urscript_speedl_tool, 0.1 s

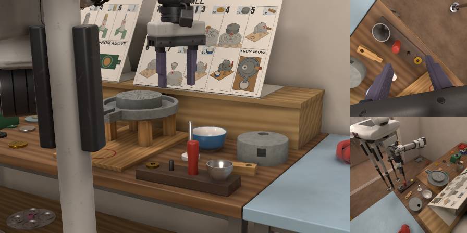R 1 196 1089, 0 100 0, -90 0 -44, 54. Camera 435, 0 24 97, 100 1 0

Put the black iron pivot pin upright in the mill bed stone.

speedl(in_tool([-0.187, -0.022, 0.138, 0.00, -0.01, -0.66]), a=5)
rq_move(189)
